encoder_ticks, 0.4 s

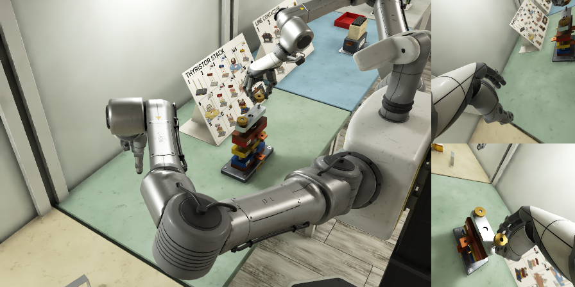R joints 117 80 -107 123 -85 41 -150, 495 -151 251, 0 0 -100, 79 61 0, 25, tips 15 28 134, 28 70 135, 7 70 136, -11 46 60. L joints 91 97 -78 123 106 -52 6, 565 339 285, 0 0 -100, -76 65 0, 69, tips 12 -8 134, 26 -93 136, 7 -93 135, -11 -44 71. Torso joints 657. Base. Camera -81 903 987, 46 -64 -62, -81 -58 0
3376,2954,834,3452,1079,2513,344,25,15,28,134,28,70,135,7,70,136,-11,46,60,3082,3155,1162,3448,3257,1457,2112,69,12,-8,134,26,-93,136,7,-93,135,-11,-44,71,657,0,0,2048

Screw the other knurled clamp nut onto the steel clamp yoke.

3365,2955,831,3457,1062,2505,351,10,17,72,114,22,45,125,6,50,126,-11,47,60,3082,3155,1162,3448,3257,1457,2112,69,12,-8,134,26,-93,136,7,-94,135,-11,-44,71,657,0,0,2048
